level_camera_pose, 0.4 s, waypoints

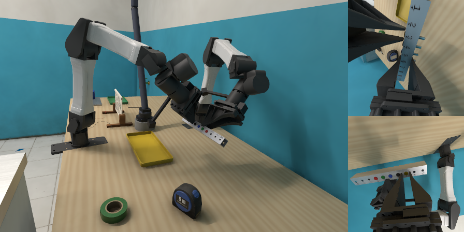R 74 233 639, 66 61 45, -54 -4 84, 17. L 128 238 613, -52 75 -41, 61 67 42, 25. Camera 384, 2 33 94, 100 -8 0
R519558410566561545446496584017 L532560403448575459561567542025

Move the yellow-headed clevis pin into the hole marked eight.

R519559410566561545446496584000 L532560403448575459562566542015
